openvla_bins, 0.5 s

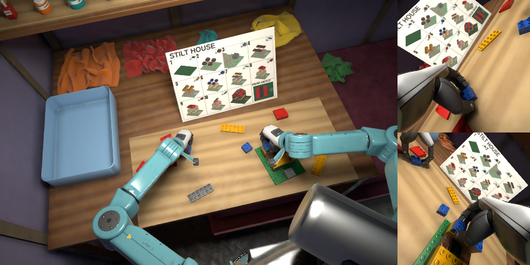R 255 47 1072, 7 45 89, -39 -81 44, 25, tips 14 27 124, 22 67 125, 5 67 125. L -47 62 1146, 7 46 88, -19 88 -45, 38, tips 15 -20 124, 24 -73 125, 7 -73 125. Base. Camera 1851, -7 -46 -89

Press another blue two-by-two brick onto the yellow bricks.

128 128 130 128 128 128 27 128 128 128 128 128 128 128 128 128 128 129 128 128 128 128 30 130 107 120 127 138 125 127 139 123 128 128 128
